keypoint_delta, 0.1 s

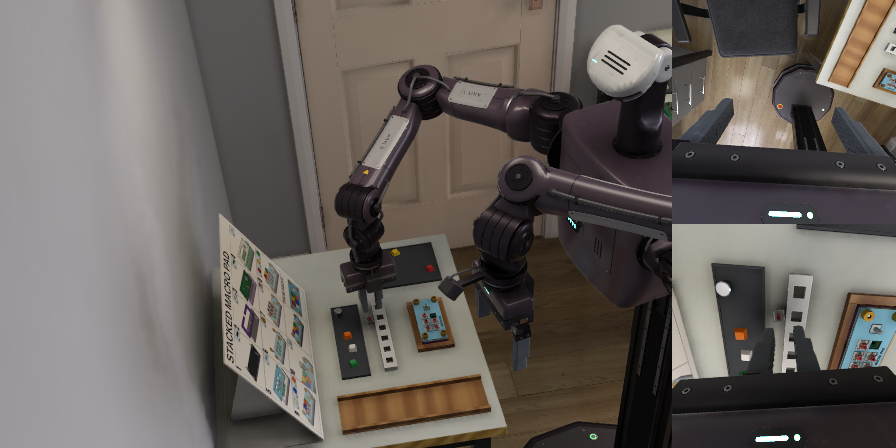R -59 1468 1450, 1 100 0, 96 -1 27, 20. L 153 1090 991, 0 100 0, -33 0 94, 110. Base. Camera 1532, -6 65 76, 100 9 0

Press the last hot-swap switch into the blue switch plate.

R495518501498500499497501500 L501500500 B500500500
